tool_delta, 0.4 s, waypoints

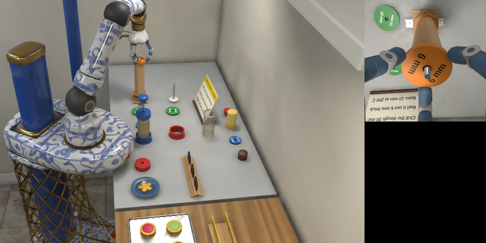R -162 933 1780, 0 100 0, 39 0 92, 55, tips 0 -33 147, 31 19 146, -32 19 146. Base. Camera 1165, 3 59 81, 100 -4 0

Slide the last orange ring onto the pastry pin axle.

R500500499500500501504t500498500i501501500m499501500 B500500500
